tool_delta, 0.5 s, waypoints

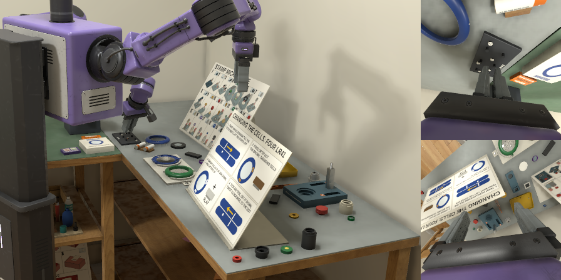R 103 404 1763, 0 100 0, -6 0 100, 94. L -280 693 2212, -31 87 39, -78 0 -62, 12. Base. Camera 742, 1 31 95, 100 -4 0

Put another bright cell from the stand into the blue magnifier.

R499500500 L509499523500500500500 B500500500
